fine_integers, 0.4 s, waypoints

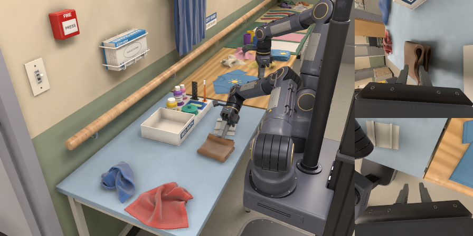R 315 -427 207, 0 0 -100, 51 -86 0, 28. L 356 -68 54, 0 81 -58, 0 -58 -81, 27. Base. Camera -128 1002 830, 48 -72 -50, -84 -53 -4
31508,-42670,20684,-30294,-8217,9,2760,35624,-6835,5413,-21951,-57,27,2741,0,0,0

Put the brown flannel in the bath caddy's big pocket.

31501,-42670,20685,-30293,-8217,9,2760,35590,-8559,6785,-22664,-52,21,3041,-3,3,0
